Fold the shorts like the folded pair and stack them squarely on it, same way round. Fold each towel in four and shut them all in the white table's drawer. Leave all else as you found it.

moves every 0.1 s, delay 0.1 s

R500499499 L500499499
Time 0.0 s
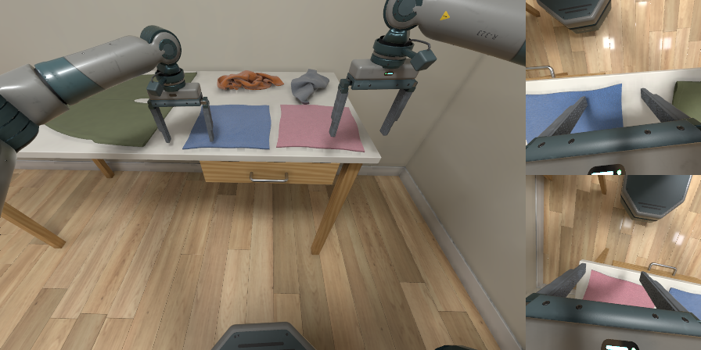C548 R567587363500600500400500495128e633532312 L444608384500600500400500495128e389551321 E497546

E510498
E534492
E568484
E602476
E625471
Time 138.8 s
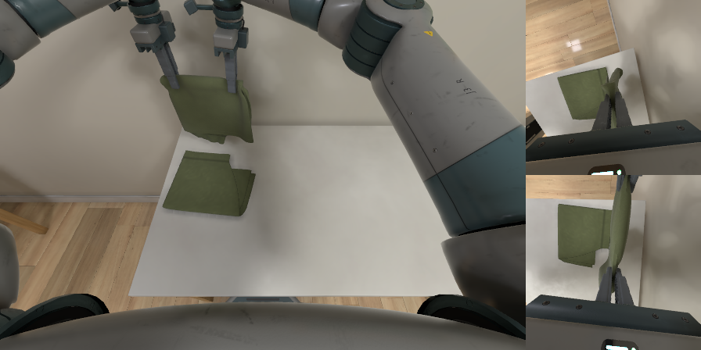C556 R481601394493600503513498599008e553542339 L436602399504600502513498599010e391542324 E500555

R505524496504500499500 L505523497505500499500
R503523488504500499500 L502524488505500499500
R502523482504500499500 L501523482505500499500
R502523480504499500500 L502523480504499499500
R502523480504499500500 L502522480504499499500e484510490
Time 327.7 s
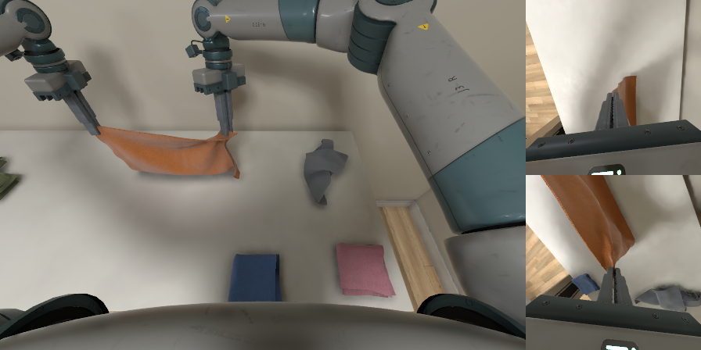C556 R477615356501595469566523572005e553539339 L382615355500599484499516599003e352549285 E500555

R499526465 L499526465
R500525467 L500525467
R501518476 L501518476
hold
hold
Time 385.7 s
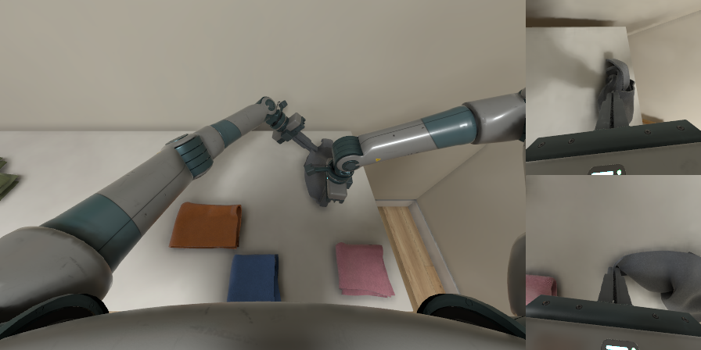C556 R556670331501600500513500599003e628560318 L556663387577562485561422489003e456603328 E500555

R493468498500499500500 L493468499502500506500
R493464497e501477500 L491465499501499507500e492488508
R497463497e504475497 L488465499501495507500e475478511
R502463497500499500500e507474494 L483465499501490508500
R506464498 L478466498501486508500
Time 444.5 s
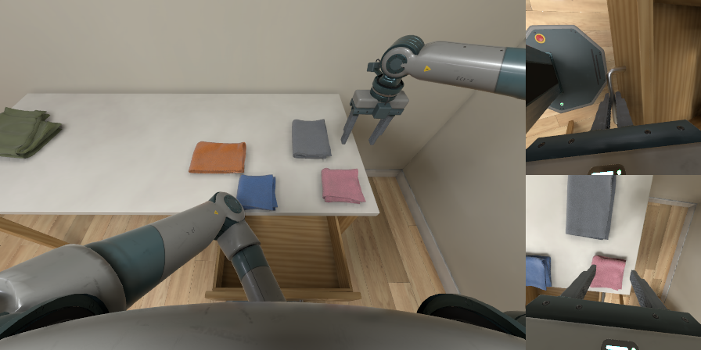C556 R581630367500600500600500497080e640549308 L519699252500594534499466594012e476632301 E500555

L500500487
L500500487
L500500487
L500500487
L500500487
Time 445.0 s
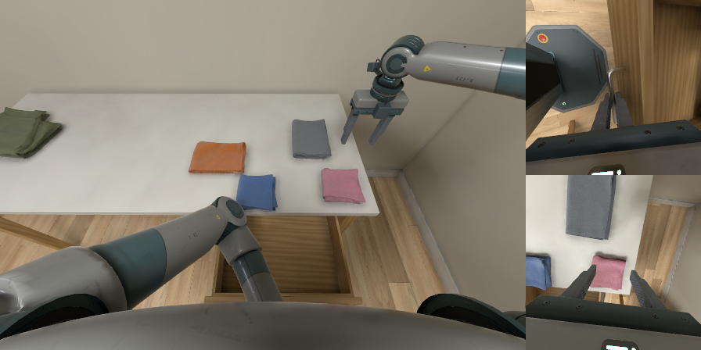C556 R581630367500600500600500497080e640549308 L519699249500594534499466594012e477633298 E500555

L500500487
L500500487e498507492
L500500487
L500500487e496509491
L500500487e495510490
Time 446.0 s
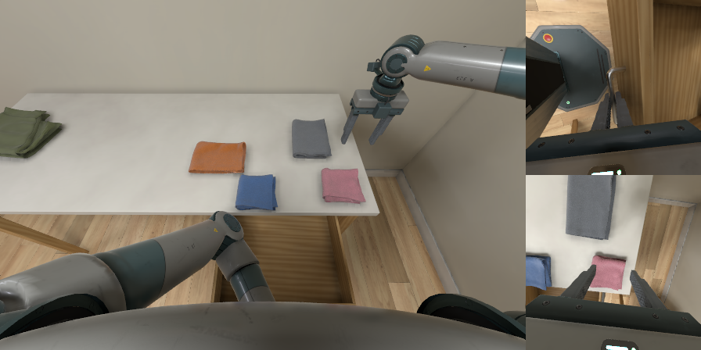C556 R581630367500600500600500497080e640549308 L519699242500594534499466594012e474640290 E500555

hold
hold
hold
L499499499500500500500
hold
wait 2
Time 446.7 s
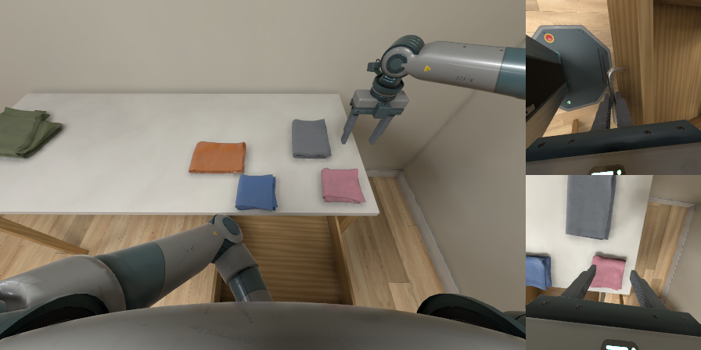C556 R581630367500600500600500497080e640549308 L519699242500594534499466594012e474641290 E500555

hold
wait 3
L499499499500500500515
hold
hold
hold
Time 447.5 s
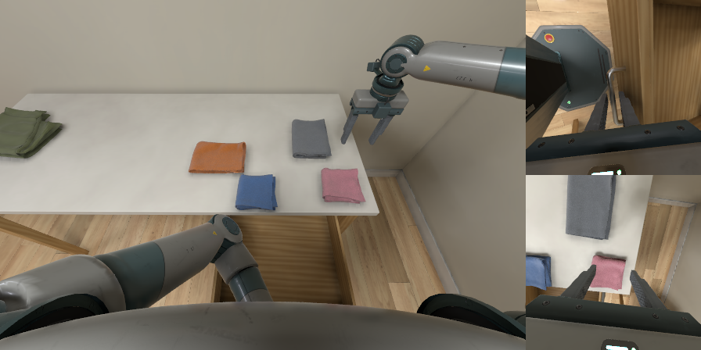C556 R581630368500600500600500497080e640549308 L519699242500594534499466594027e474641290 E500555

hold
L499500497495501500500
L500499492488501500500
L500495491482501500500
L500490492479501500500
L500484494479501500500
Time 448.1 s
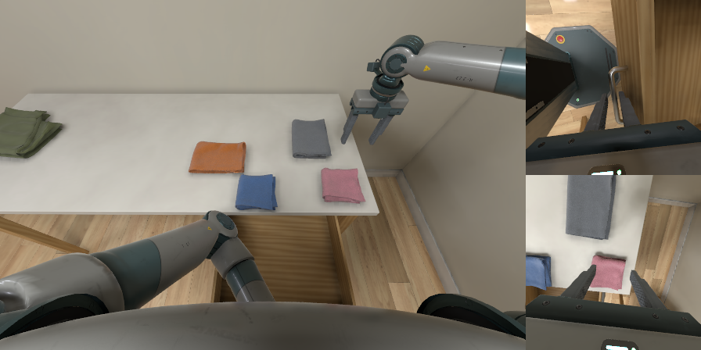C556 R581630368500600500600500497080e640549308 L519698240500598518500482598027e468640294 E500555

L500478494479500500500
L499474493478500500500
L499471492477500500500e474489521
L499470491476500500500e474488520
L500469492476500500500
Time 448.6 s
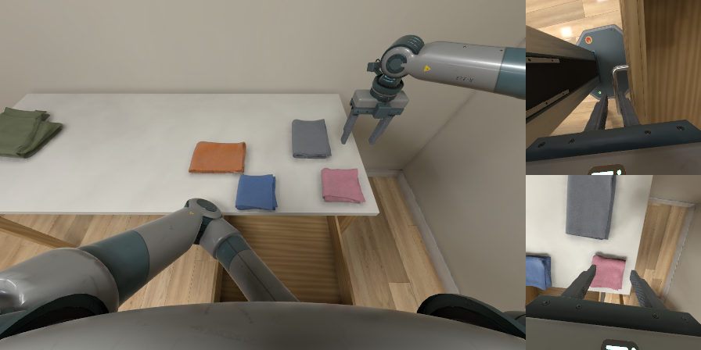C556 R581630367500600500600500497080e640549308 L519688237500599486501514599027e458636302 E500555

L499469496476500500500
L500469502476500500500
L499471514481500500500
L500474527
L500478542499500500500
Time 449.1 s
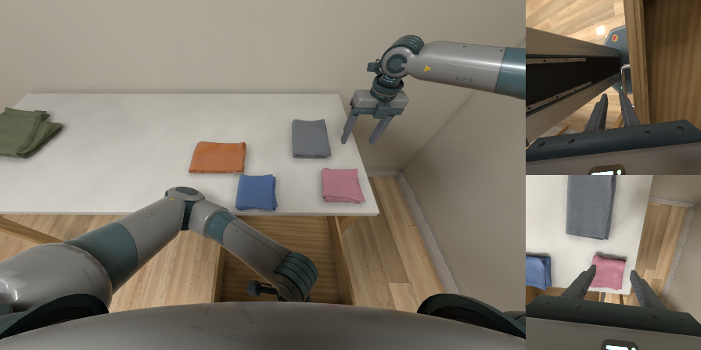C556 R581630367500600500600500497080e640549308 L519676240500591458501542591027e447630309 E500555

L500482554507500500500
L499485562513500500500
L499486566518500500500
L499489552516500500500
L499493531
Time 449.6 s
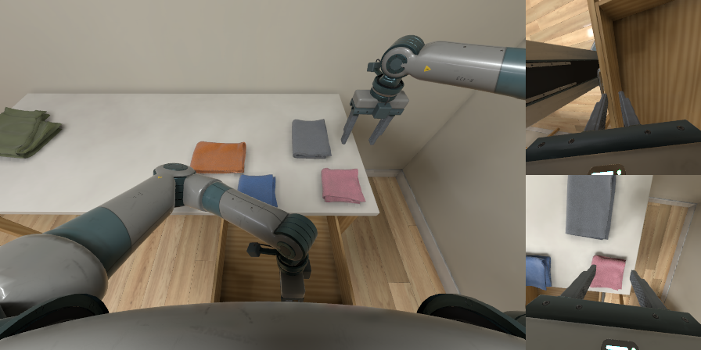C556 R581630367500600500600500497080e640549308 L519669264500596473501527596027e445617320 E500555

L499497511
hold
hold
R494501506500500499500 L488492512501505498540
R490503513 L476484525503511497540
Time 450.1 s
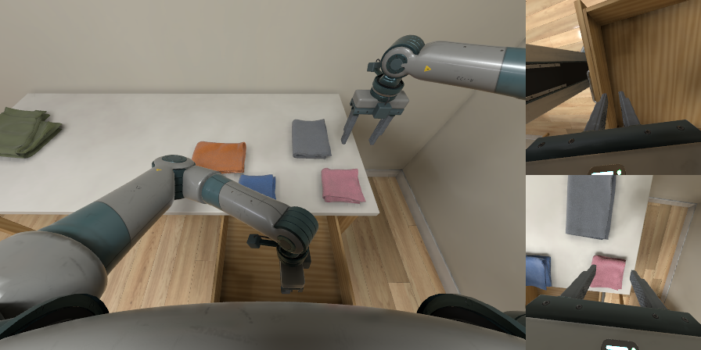C556 R580630368500600500600500497080e640549308 L519668267500597476502524597035e445615322 E500555

R486505519500500498500 L466478537504516496540
R484505521500500498500 L463476541504518496515
R484506520500500497500 L463478542504518496500
R485506520 L464479542504518496500
R485507519501501498500 L463482542504518497500
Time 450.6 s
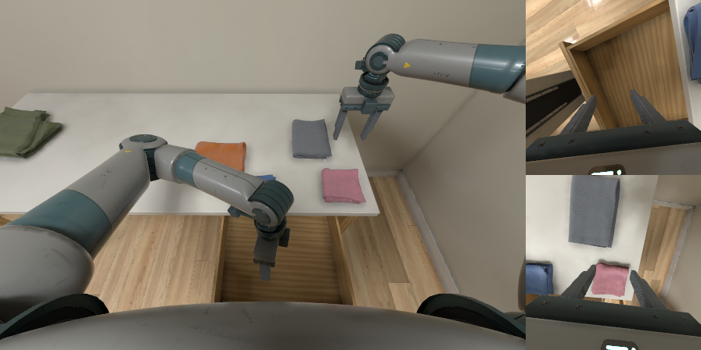C556 R575633376503600499600497497080e632551316 L505660283501598482526517595080e427601328 E500555

R485507519501501498500 L463485544504518497500
R484508519501501498500 L462488544504518497500
R484509519500500497500 L462490545504517496500
R484509519 L462491545504517496500
R484509518500500497500 L462491545504518496500
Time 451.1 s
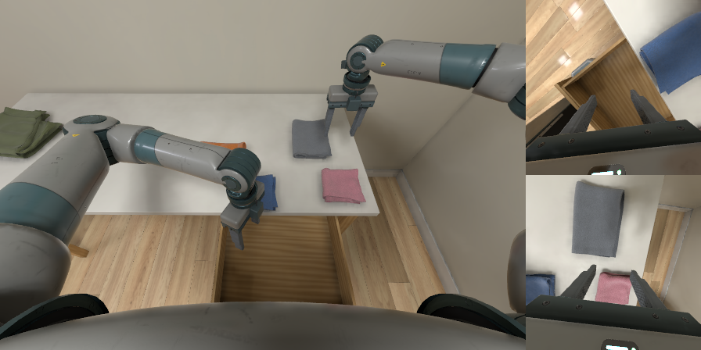C556 R569637384506600499600494497080e622553323 L490655302502599487550510586080e406588327 E500555

R485509518 L462492545504518496500
R485510517501501498500 L462492545504518496500
R485511517501501498500 L463493545504518496500
R484511517 L463493545504518496500
R484511517500500498500 L464494546504518497500
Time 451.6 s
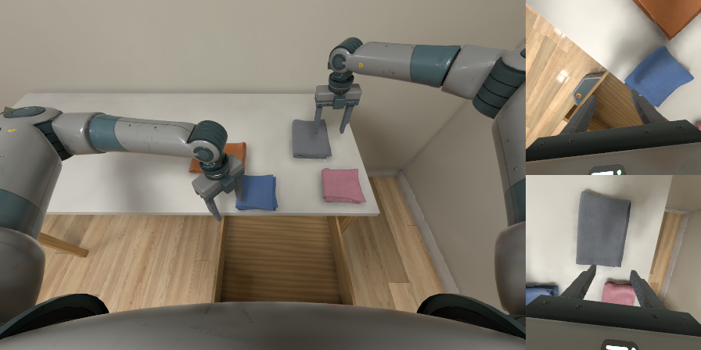C556 R563641392509600499599491495080e612556329 L474652321505599491571503571080e387579320 E500555

R484512516500500498500 L464495547505518497500
R484513516500500497500 L465495547505518496500
R485513515 L466496547505518496500
R485513515501500498500 L467496548504518496500
R485514514501501498500 L468497549504518496500
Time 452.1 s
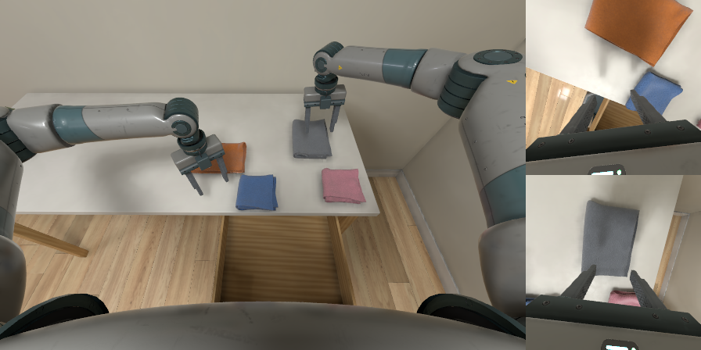C556 R557647398512599499599488495080e600560334 L460650340509600495586495550080e376573313 E500555

R485515514501501498500 L470499550504518496500
R485516514501501497500 L472502551505518496500
R486515513 L474507551505518496500
R486516512500500498500 L475512550505518496500
R486517512500500498500 L476517549505518497500e507506505
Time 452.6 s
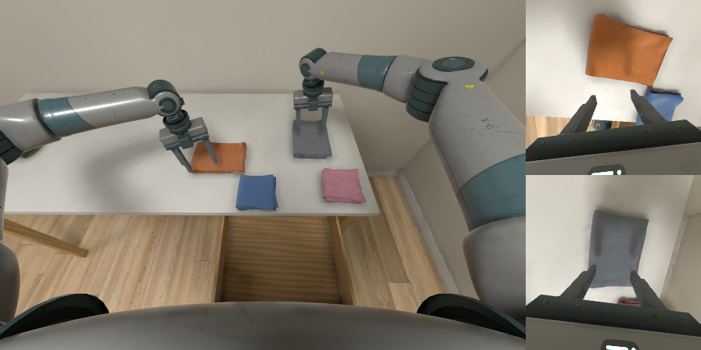C556 R551654404515599499599485494080e588565337 L448652361514599497596487527080e373573310 E500555

R486517511500500498500 L479520549505518497500e512507509
R486517511501500498500 L480522549505518497500
R487517510501500498500 L483522546505516497500
R491511507 L488516532504512497500
R495506502 L494509517
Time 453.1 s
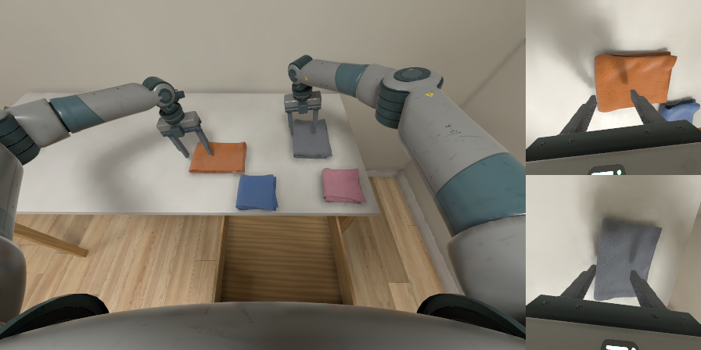C556 R545661409518598499598482494080e574570338 L440661380518598499598482503080e378576314 E500555

hold
R501499498
hold
hold
L501499499
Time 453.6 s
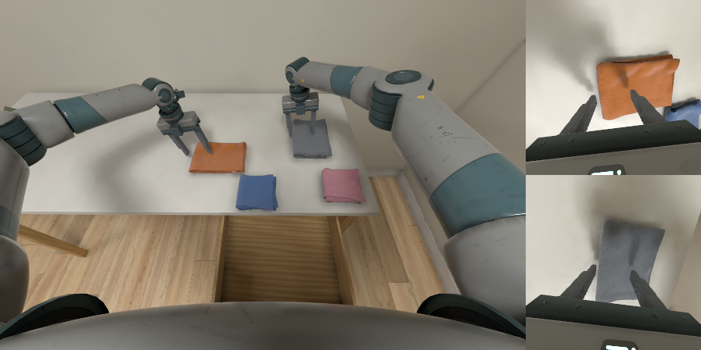C556 R544661410518598499598482494080e573571339 L439661382519598500598481500080e378577314 E500555

hold
hold
R502499498 L503498498
R503499498
L503498499
L502498499
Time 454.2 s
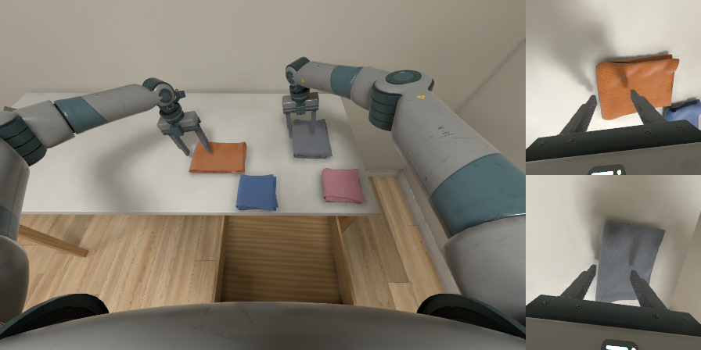C556 R545661410518598499598482494080e574571339 L440661382519598500598481500080e378577314 E500555

hold
hold
R502506498 L501506499500501501500
R502513498 L501514499
R503520498 L501520499500502501500
R503520499 L501521499
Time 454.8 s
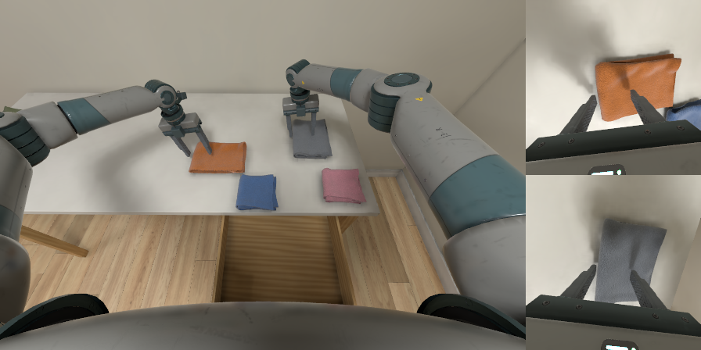C556 R545665410518598499598482494080e573573338 L440665382518598500598482499080e380579314 E500555

R503515498500500499500 L500515499
hold
hold
hold
hold
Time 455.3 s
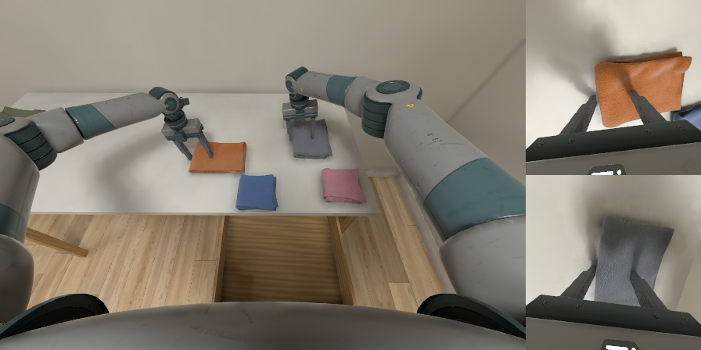C556 R546669409519598499598481494080e571576338 L440669382518598499598482498080e380581314 E500555

hold
L501500499
R501500498 L501500499500501500500
R501501498 L501501499
R501502498 L501501499
R501502498 L501502499
R502502498
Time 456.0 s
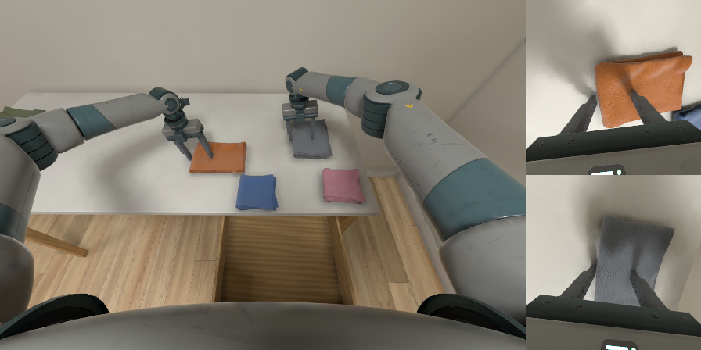C556 R545670409519598499598481494080e571576338 L440670382518598499598482497080e381581314 E500555

R502502498 L501502499
R502502498
L502502499
hold
hold
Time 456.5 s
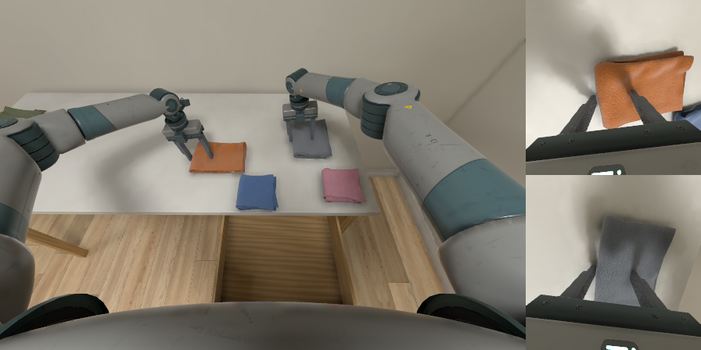C556 R546670410519598499598481494080e571577338 L440670382518598499598482497080e381582315 E500555

R504502498500500498480 L504501499500500498480
R509502498499500496500 L509501498500500495500
R511501498499500495500 L511501498500500494500
R510500498500500496497
R507501498500500497500 L507500498500500498497
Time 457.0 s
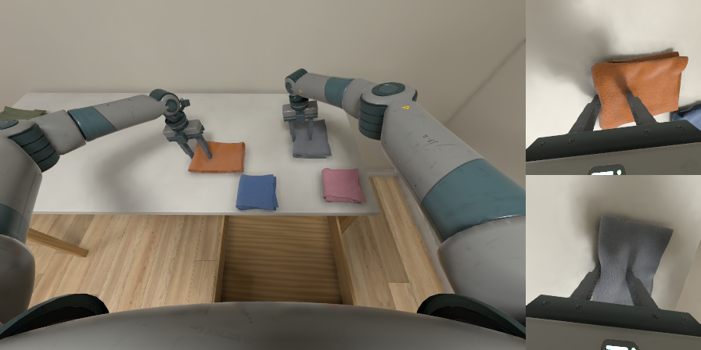C556 R548670410522598498597478495058e570577338 L442670382521598500598479498061e381582314 E500555

hold
hold
hold
hold
R504501498500500499503
L503500499500500499503
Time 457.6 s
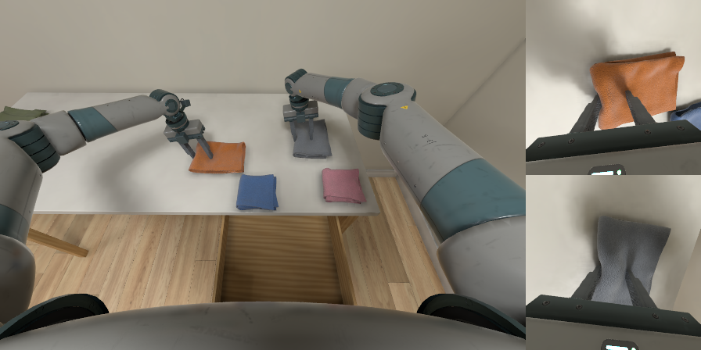C556 R548670410523597499597477495058e570577338 L443670382522598500598478498058e381583315 E500555

hold
R503502498500500499497
L501501500500500499497
hold
hold
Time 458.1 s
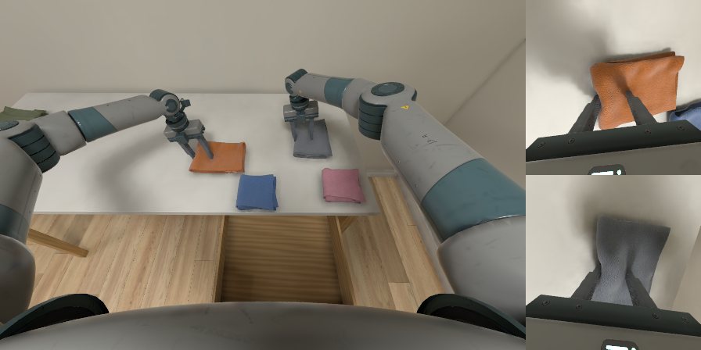C556 R548670410523597499597477495059e570577338 L443670382523597499597477498058e381583315 E500555

hold
R504501498500500497490 L504501500500500497490
R509501497499500493490 L508500499500500493490
R509500497499500491490 L509499499500500492490
R509500497500500493490 L508500499500500494490
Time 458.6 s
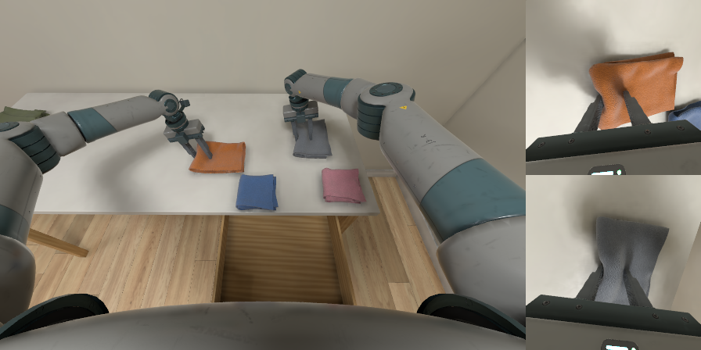C556 R549670410527596498596473495039e567577338 L444670382527596499596473498039e380584313 E500555

R505500498500500496503 L504499499500500497503
hold
hold
hold
hold
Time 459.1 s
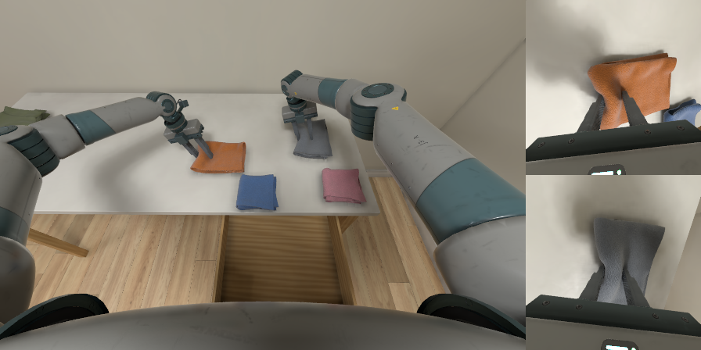C556 R550670410531595498595469495042e565577338 L445670382530595499595470498042e380585313 E500555

hold
R506502498500501497490 L505501499500500497490
R510502498500501493490 L509501499500500492490
R510500498500500491490 L510500499500501491490
R508499498500500492490 L507498499500500493490
R504498498500500496490 L503498499500500497490
